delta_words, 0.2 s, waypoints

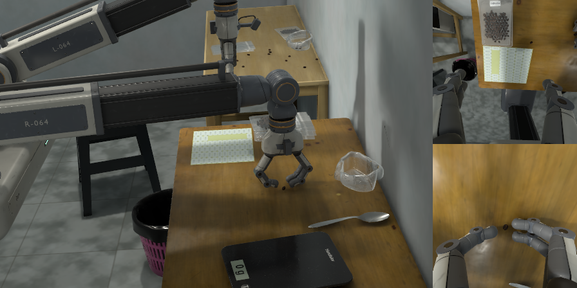R 102 757 1319, -1 100 0, 98 1 21, 21, tips 0 -20 129, 12 18 131, -12 18 131. L -5 561 1578, 0 100 0, 0 0 -100, 126, tips 0 75 145, 12 -74 147, -12 -74 147. Camera 766, -3 44 90, 100 7 0

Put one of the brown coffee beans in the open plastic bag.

R right 1 down 1 away 2 cw 8 close 1t500500500i500500500m500500500 L right 0 tipaway 0
